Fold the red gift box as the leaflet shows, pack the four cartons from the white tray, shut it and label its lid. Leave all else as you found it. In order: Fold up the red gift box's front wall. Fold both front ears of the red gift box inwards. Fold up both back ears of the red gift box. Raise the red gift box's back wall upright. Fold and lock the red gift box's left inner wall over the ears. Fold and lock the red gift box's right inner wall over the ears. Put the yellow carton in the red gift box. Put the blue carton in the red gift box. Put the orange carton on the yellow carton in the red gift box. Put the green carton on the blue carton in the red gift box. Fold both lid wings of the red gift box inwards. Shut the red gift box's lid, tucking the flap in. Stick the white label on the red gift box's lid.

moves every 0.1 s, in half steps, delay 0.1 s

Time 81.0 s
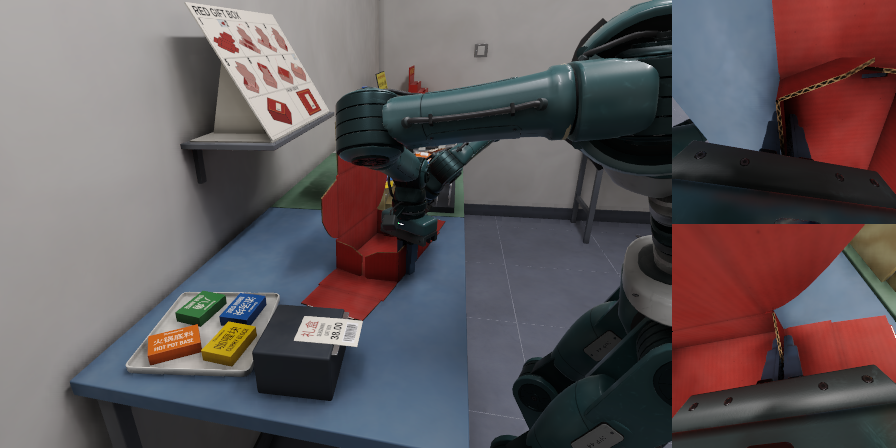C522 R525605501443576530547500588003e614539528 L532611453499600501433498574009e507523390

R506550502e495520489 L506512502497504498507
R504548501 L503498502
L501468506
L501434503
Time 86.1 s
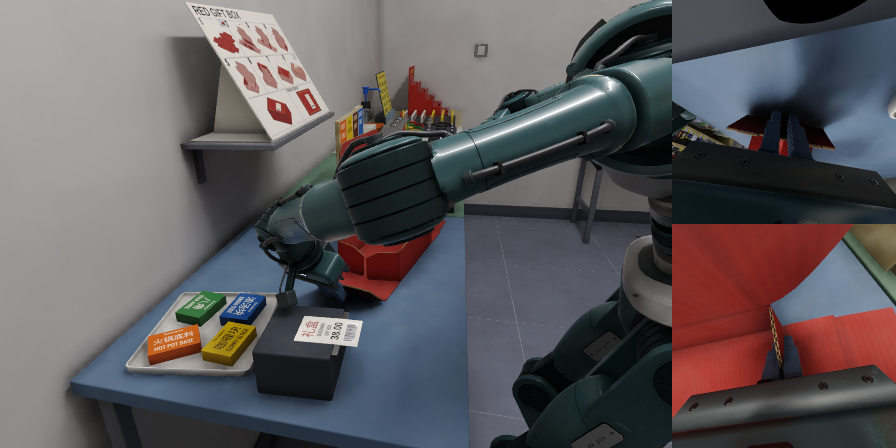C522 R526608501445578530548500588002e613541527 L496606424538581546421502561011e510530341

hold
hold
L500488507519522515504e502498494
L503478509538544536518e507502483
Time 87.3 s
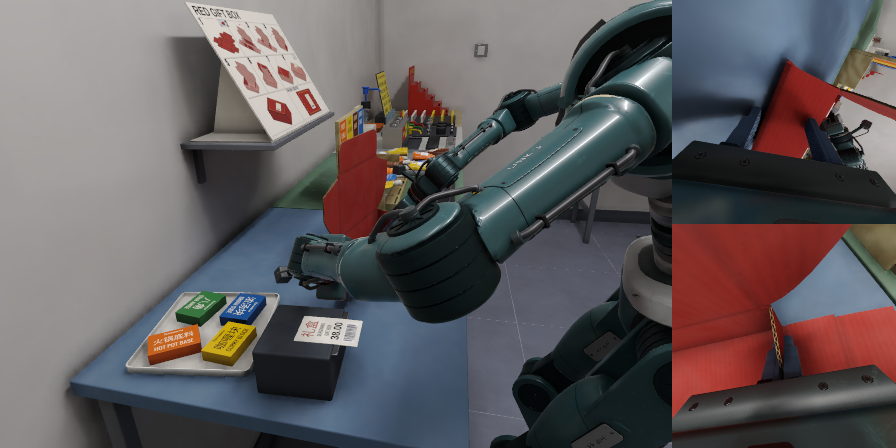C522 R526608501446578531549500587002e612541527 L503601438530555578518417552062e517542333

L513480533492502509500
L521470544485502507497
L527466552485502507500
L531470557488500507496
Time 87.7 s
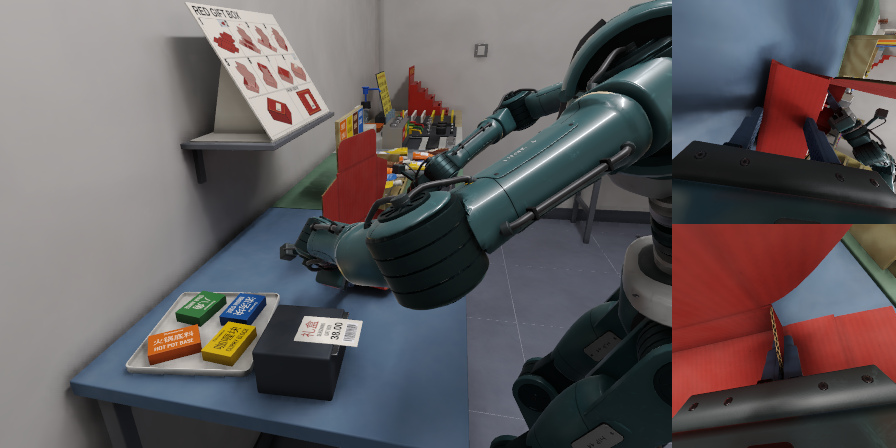C522 R526608502447579531550500586002e613540527 L504599441526563574532423555058e515538335

L533480559491500506500
L530500555495498504500
L522518539499498502500
L514528526501500498500
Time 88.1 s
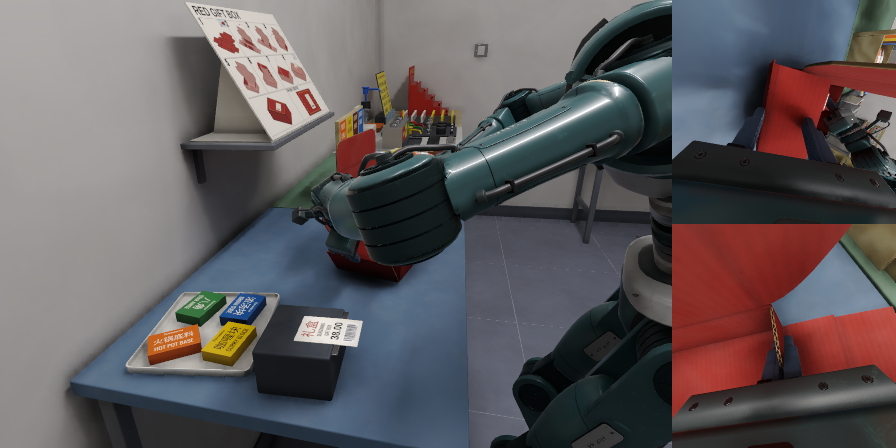C522 R526608502447579532550499586002e612540527 L508591448520571567537431562053e510532341

hold
hold
hold
L503536509498500499500
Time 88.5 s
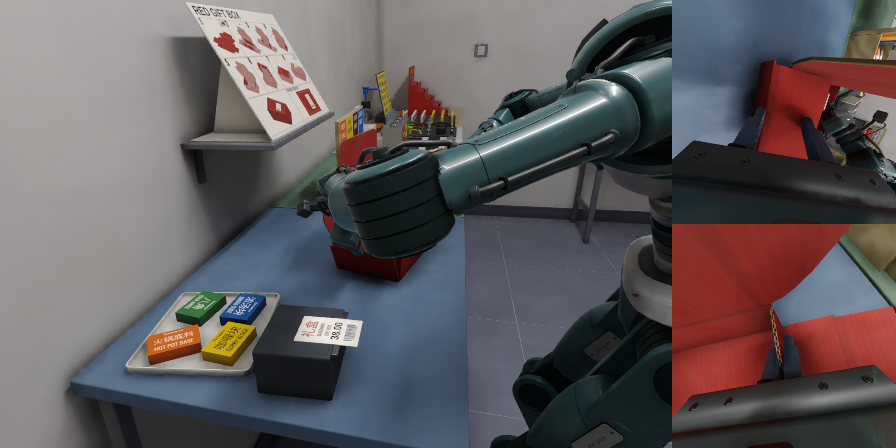C522 R526608502446578532550499587002e613541527 L509589450520571567537431562052e510532342

L502524508482502505500e488488528
L502512508465504515510e478466550
L500508510459502521500
L498508506461498522510
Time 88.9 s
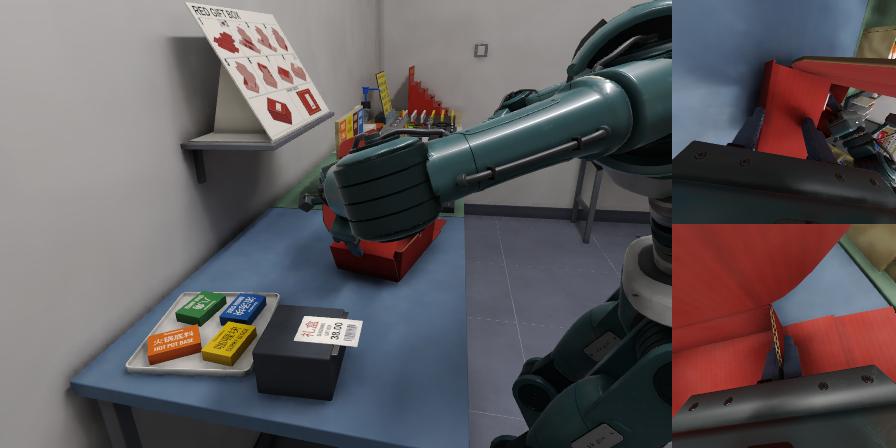C522 R526608502446578532550499587002e613541527 L510590451517580557542441569057e507528347

R501536491 L494510501475498515500
L494512501
L498518503517498490500
L502522508535500478492
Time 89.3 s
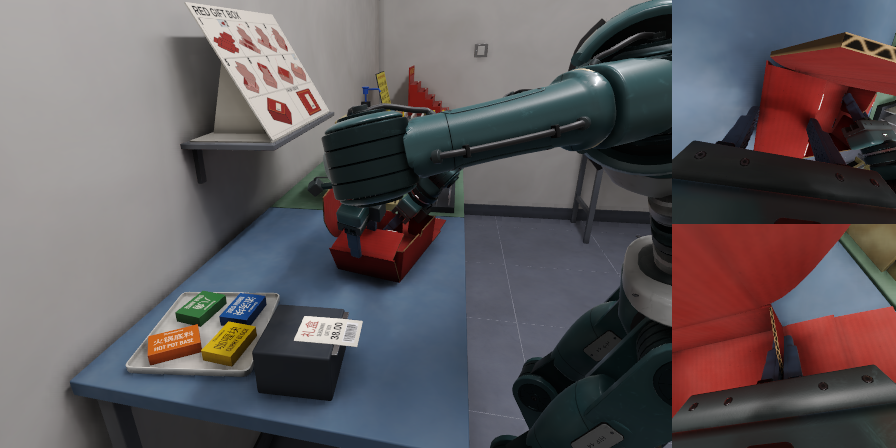C522 R526608502446578531549500587002e613540527 L510591451508591541547460579067e505525356

L504528512539500475500
L510534521531500480500
L510540521518500488500
hold
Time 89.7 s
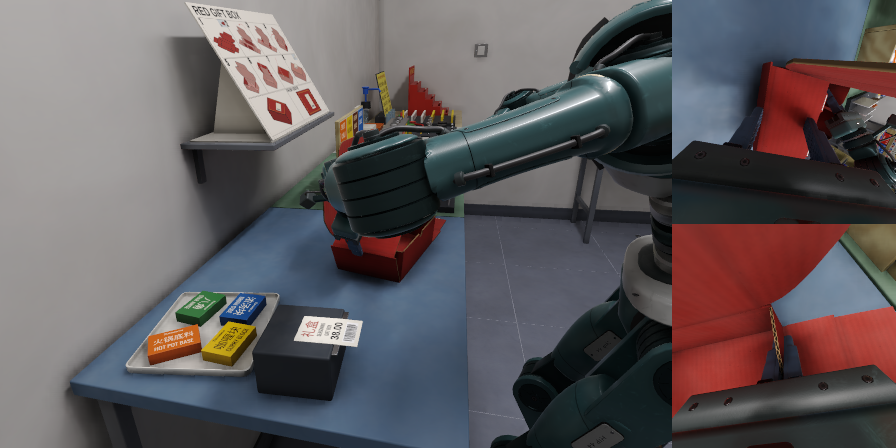C522 R526608502446578531549500587002e613540527 L510589452519577560540438567057e508529347

L502548508502500497500
hold
hold
hold
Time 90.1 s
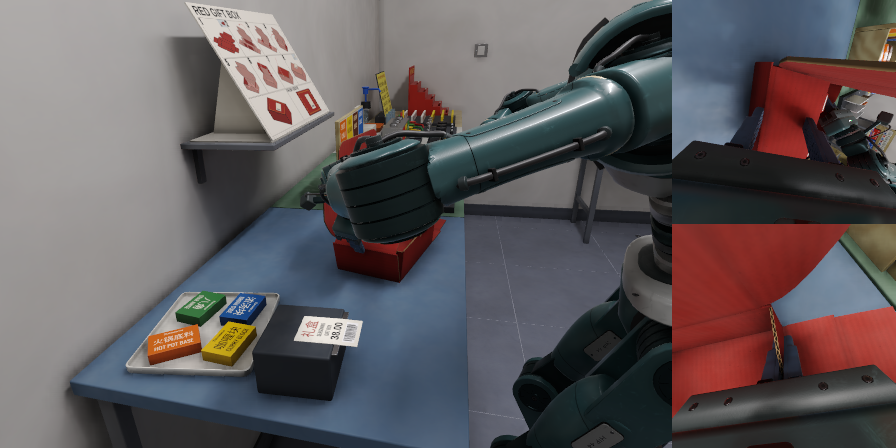C522 R526608502446578531549500587002e613540527 L511589453520575563539435565056e508530347

L497526498498498499500
L492510487497498501505
L486512478501498498500
L481522468505498496504e510502471
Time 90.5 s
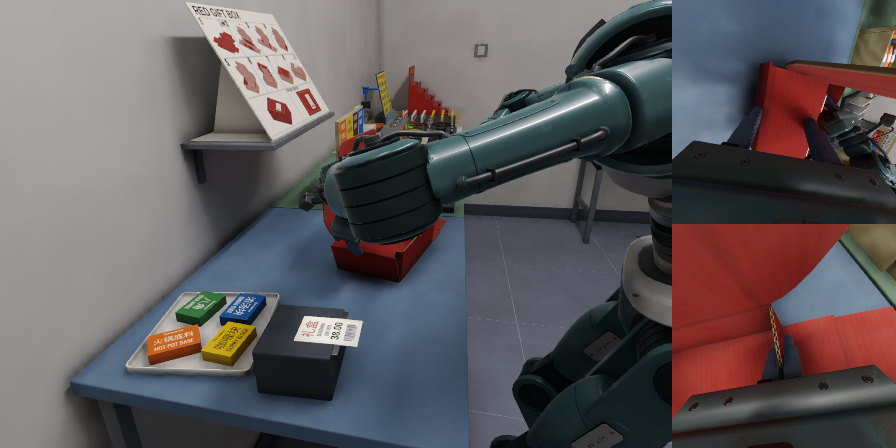C522 R526608502446578531549500587002e613540527 L510589451519576562539436567061e508530345

L475534461509498494500
L476540464515500493500
L486538481520500489500
L497532501523500487500
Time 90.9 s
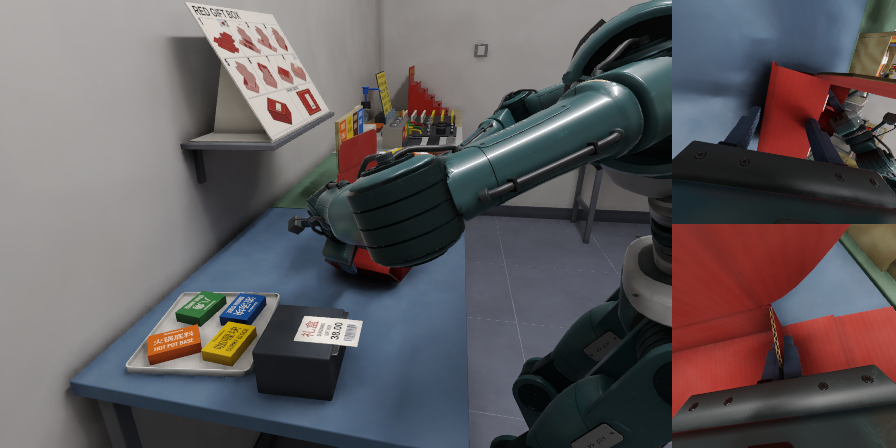C522 R526608502446578531549500587002e613540527 L506595444522570568535429561065e511532339

L506520516525500485500
L510510524521500487493
L512498528504500498500
L513488531484502509492
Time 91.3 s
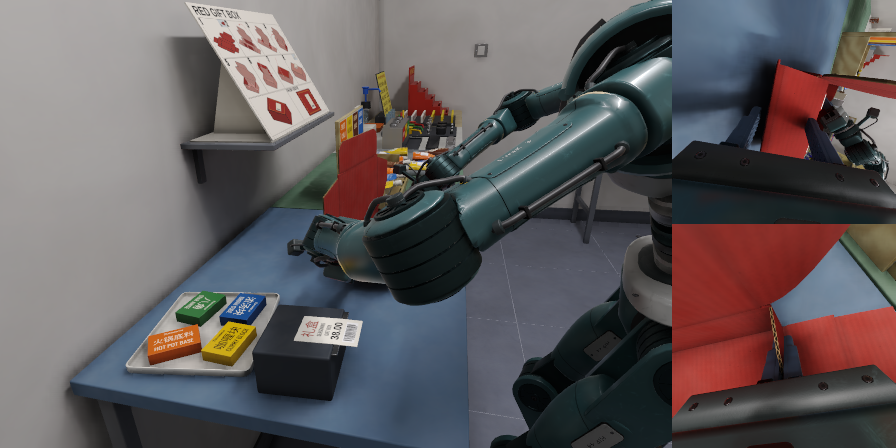C522 R526608502446578531549500587002e613540527 L507598447528556578528418550058e515540337

L515484535473502515500
L513488533473500515500e465444551
L507494522482498509500e478462536
hold
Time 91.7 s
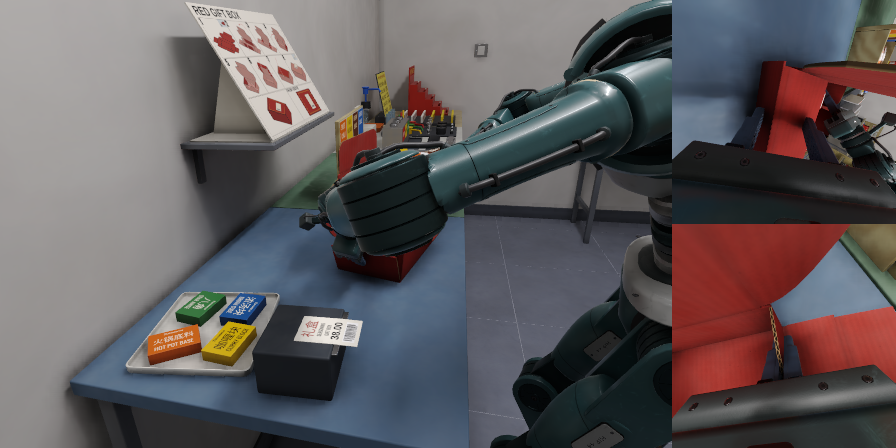C522 R526608502446578531549500587002e613540527 L511595453522571567536431562055e509532345

hold
L497504501500500500500
hold
hold
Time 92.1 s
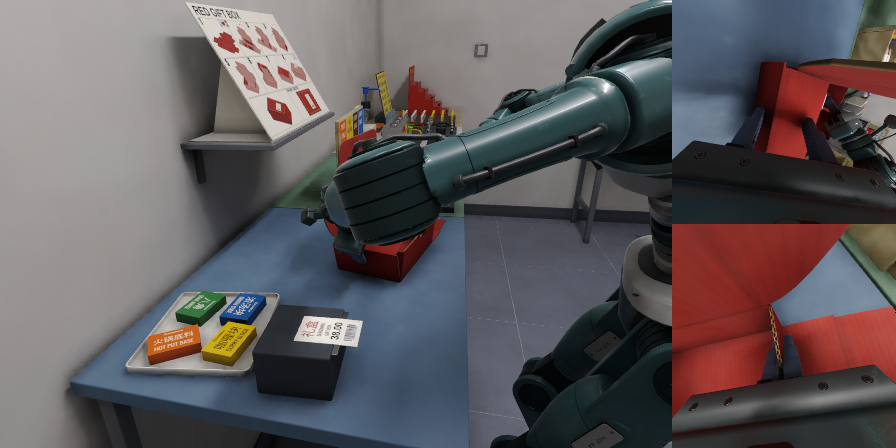C522 R526608502446578531549500587002e613540527 L511594453521572566536432563054e508531347

hold
hold
hold
L497506501
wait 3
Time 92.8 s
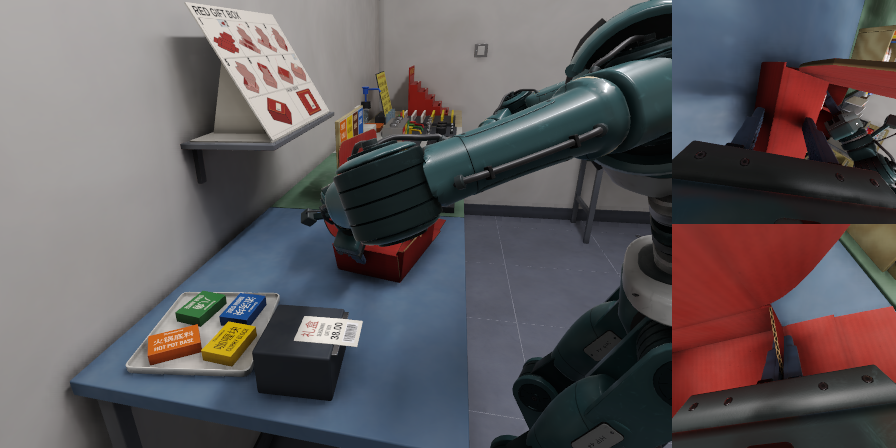C522 R526608502446578531549500587002e613540527 L511595453521572566536432563054e508531346

L495506514493492514496
L494508523485486529489
L495508521480484540500
L494512513478484543500
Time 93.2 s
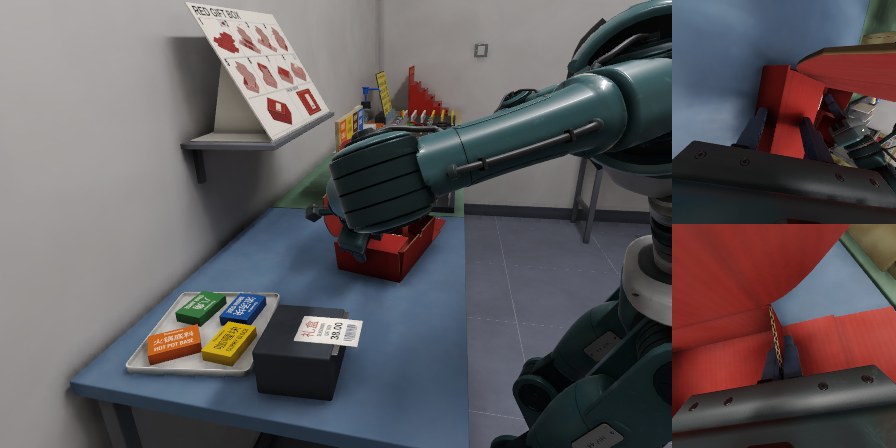C522 R526608502446578531549500587002e613540527 L511596454511577563540439569044e507528350

L495514507477484545500
L497518505473486547495
L497524505465490551500
L498532506459494549497
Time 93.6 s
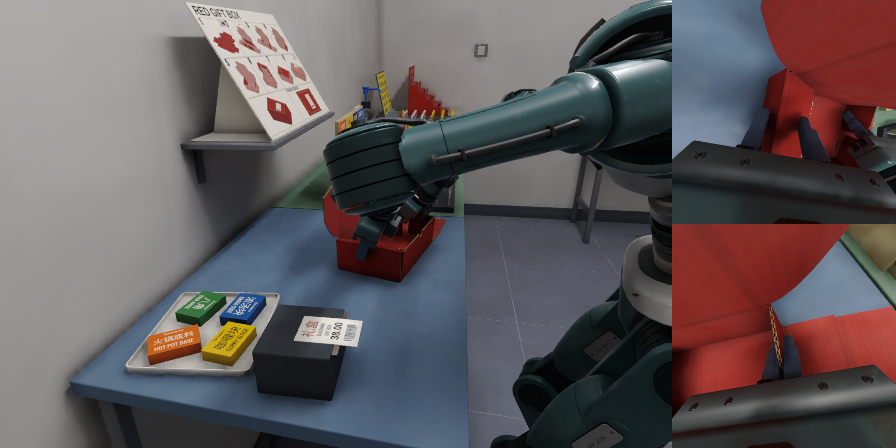C522 R526608502446578531549500587002e613540527 L511598456478585548547467582039e505528360

L498538503461496536500e507508599
L496540499465500522500
L493540495470500516500
L493534493476500510487
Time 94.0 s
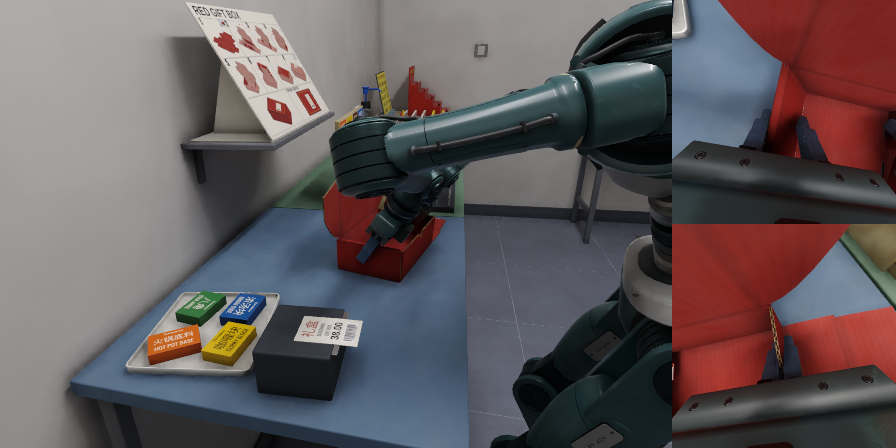C522 R526608502446578531549500587002e613540527 L510603456452584524549503587037e506530379

L496524495485500504500
L499518497493502500490
L498518496494500498490
L497516493494498498490
